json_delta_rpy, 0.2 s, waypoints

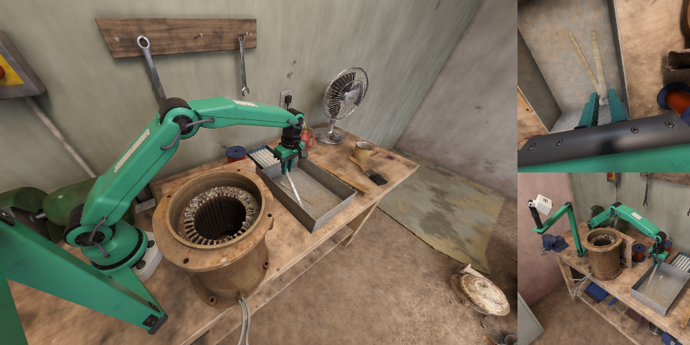R 549 -248 140, 1 0 -100, -94 34 -1, 19. Camera 48 -471 594, 61 44 -66, 59 -81 0

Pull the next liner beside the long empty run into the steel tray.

{"arm": {"position": {"x": 12.4, "y": 32.1, "z": -42.7}, "rotation": {"roll": 0.2, "pitch": 0.0, "yaw": 0.0}, "grip": 0.15}}
